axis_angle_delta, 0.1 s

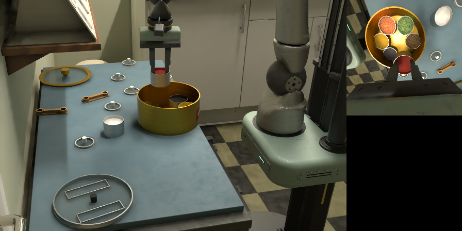R 416 -46 978, -1 0 -100, 99 -13 -1, 29. Base. Camera 638 1080 1452, -20 -86 -48, -98 22 2

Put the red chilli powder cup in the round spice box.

position: 0.2 -0.3 -0.1; rotation: -0.90 -0.42 -0.08 0.2; gripper: 3.2
